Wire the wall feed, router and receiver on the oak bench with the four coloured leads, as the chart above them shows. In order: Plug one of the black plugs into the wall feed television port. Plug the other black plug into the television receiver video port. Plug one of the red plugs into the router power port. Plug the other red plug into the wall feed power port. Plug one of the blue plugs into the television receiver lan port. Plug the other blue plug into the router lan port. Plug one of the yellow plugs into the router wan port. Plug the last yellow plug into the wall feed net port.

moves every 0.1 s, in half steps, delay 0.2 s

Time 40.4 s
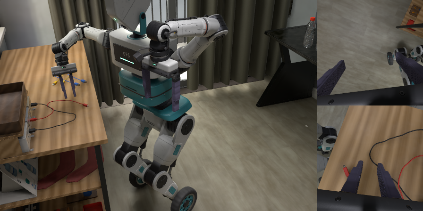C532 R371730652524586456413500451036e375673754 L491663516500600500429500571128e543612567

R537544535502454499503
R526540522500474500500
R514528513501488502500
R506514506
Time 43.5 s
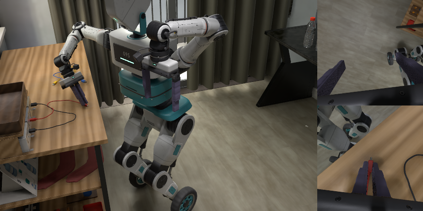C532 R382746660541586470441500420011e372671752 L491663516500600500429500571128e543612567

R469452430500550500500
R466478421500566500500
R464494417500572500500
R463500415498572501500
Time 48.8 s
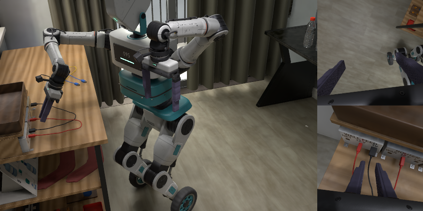C532 R345728599456586476453500588028e350655680 L491663516500600500429500571128e543612567

R519502615502454499500
R519502615502456499503
R516504614502456499500
R516504614502454499500
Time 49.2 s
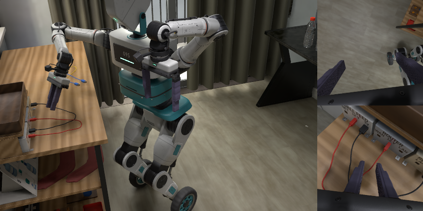C532 R349728627468587462423500564032e354662726 L491663516500600500429500571128e543612567

R518504613501454497500
R518502613501456497500e631558620
R516502614500456500500e634562589
R515504612502454499504
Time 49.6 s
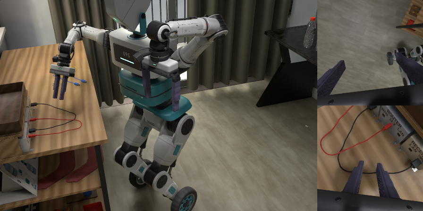C532 R352729649481587454408500539032e371670751 L491663516500600500429500571128e543612567

R516504614502454499500
R516504614502456499505e589528527
R517502616502456499500e572526516
R516502614502454499500e553514510
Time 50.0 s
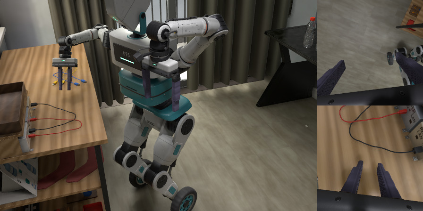C532 R356729673497586450400500506037e399681767 L491663516500600500429500571128e543612567

R516502614502454499500e538504507
R517502616504454498500e525500505
R517502616504456498500e515480506
R516504614503456496503e511448512
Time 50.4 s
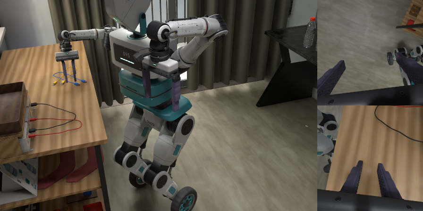C532 R359729698513586451404499472037e412685770 L491663516500600500429500571128e543612567

R516508614502456499500e506432511
R514518606502456499504e495424507
R513534595504460498500e490438503
R510540572504468498500e484458500
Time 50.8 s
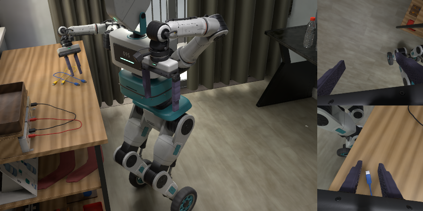C532 R363730722528586458418499443041e416677772 L491663516500600500429500571128e543612567

R506540545503478501500e480470497
R503532521503488501500
R500516509
R499504503
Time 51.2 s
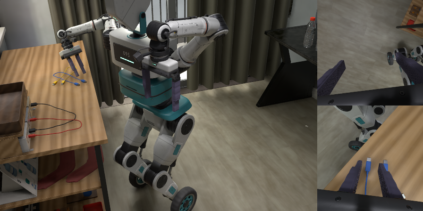C532 R365739735537586466432500427041e413667772 L491663516500600500429500571128e543612567

hold
hold
R504520495500500500489
R510538493500500500488
R508538493
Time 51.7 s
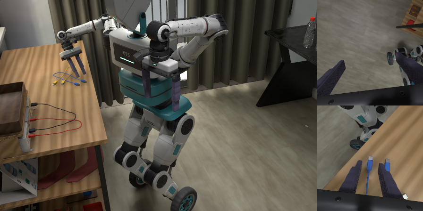C532 R365740736537587467432500426041e413667772 L491663516500600500429500571128e543612567

R503530496
R502518499
hold
R500500500
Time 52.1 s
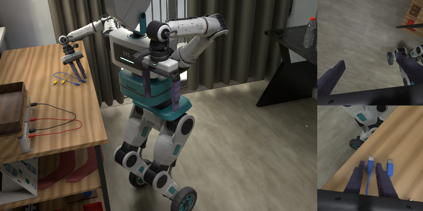C532 R366747735537587466432500426029e412668772 L491663516500600500429500571128e543612567

R500498500500500500471
hold
R500500500
hold
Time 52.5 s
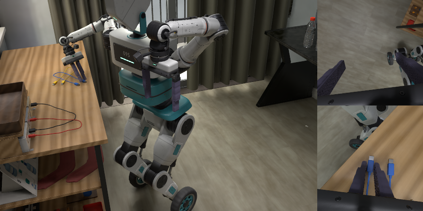C532 R366748735537587466432500426015e412668772 L491663516500600500429500571128e543612567

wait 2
R496472493
R493442483500504500500e509496500
R488428465500514500500
R481430444500528500500
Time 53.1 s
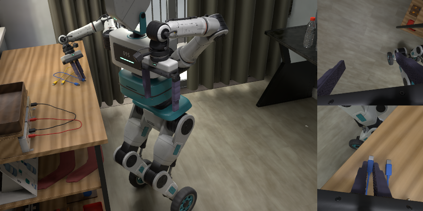C532 R366742733536587466432500427014e413667772 L491663516500600500429500571128e543612567

R472450424499546498500
R467476409497560499500
R462492400498568501500e515506503
R461498398498572501500
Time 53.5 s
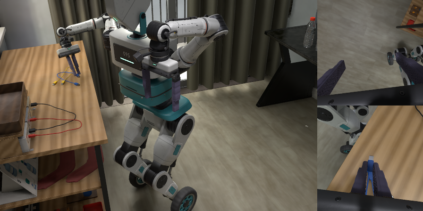C532 R360731717524587457412501452014e414665772 L491663516500600500429500571128e543612567

R461502398498572501500
R462502400499570503500
R464502404499568503500
R465500410499566503500
